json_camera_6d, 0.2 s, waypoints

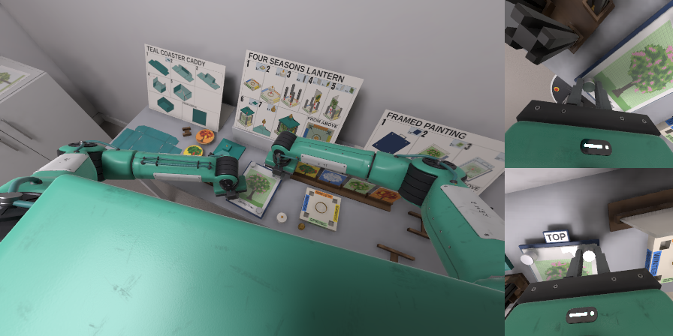R 107 30 829, 1 50 87, 92 33 -20, 24. L -78 111 783, 0 50 87, 98 -16 9, 24. Base. Camera 772, 0 -50 -87
{"right": {"position": [0.107, 0.030, 0.829], "rotation": [0.390, -0.799, 0.458, 0.921, 0.334, -0.201], "gripper": 0.024}, "left": {"position": [-0.078, 0.111, 0.783], "rotation": [-0.188, -0.853, 0.487, 0.982, -0.162, 0.094], "gripper": 0.024}, "base": [0.000, 0.000, 0.000]}

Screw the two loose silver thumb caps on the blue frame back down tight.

{"right": {"position": [0.105, 0.029, 0.828], "rotation": [0.760, -0.564, 0.323, 0.650, 0.654, -0.386], "gripper": 0.000}, "left": {"position": [-0.077, 0.110, 0.784], "rotation": [0.279, -0.833, 0.478, 0.960, 0.245, -0.132], "gripper": 0.000}, "base": [0.000, 0.000, 0.000]}
